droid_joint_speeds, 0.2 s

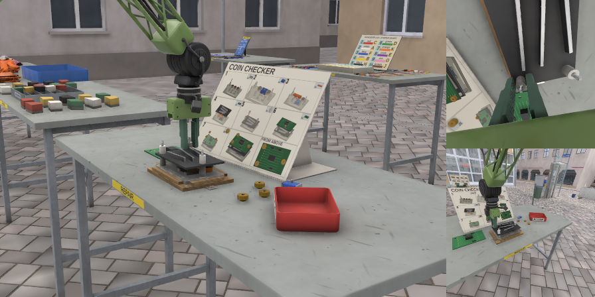R joints -10 44 92 0 44 -80, 909 154 905, 0 0 -100, -100 -1 0, 21. Torso joints 603. Base. Camera 264 -1069 1245, 51 83 -24, 85 -52 0

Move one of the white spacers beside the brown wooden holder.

[0.00, 0.00, 0.00, 0.00, 0.00, 0.00, 0.92, 0.000, 0.000, 0.000, 0.00]
